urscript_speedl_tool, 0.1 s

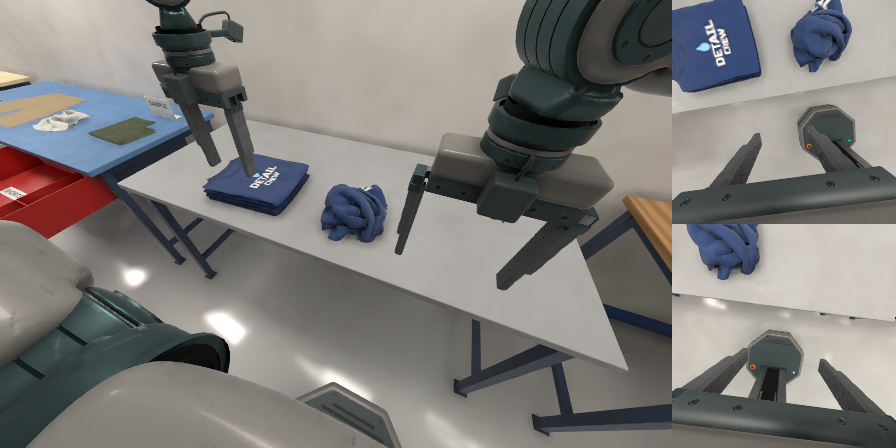R 162 266 182, 0 100 0, 91 0 -41, 128. L -208 241 394, 0 100 0, 91 0 -41, 83. Base. Head 24 46. Camera 1367, 0 72 69, 100 0 0

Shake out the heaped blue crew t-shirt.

speedl(in_tool([0.000, 0.000, 0.000, 0.00, 0.00, 0.00]), a=5) # right
rq_move(0) # right
speedl(in_tool([0.114, 0.119, 0.095, 0.00, 0.00, 0.00]), a=5) # left
rq_move(105) # left
set_base([0.000, 0.000, 0.00])
set_head([0.00, 0.00])
